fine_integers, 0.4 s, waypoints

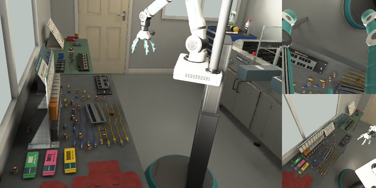R 459 -206 320, 0 0 -100, 0 100 0, 158, tips 0 -90 147, 85 -28 147, 53 73 147, -53 73 147, -85 -28 147. Base. Camera 37 1738 883, 18 -89 -42, -97 -24 8
45892,-20647,31974,-1,-31405,6,15810,0,-8980,14669,8546,-2789,14668,5280,7275,14668,-5280,7275,14668,-8545,-2789,14668,0,0,0

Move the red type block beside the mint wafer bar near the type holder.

45748,-19390,33190,-137,-31384,5,15810,0,-8980,14669,8546,-2789,14668,5280,7275,14668,-5280,7275,14668,-8545,-2789,14668,0,0,0
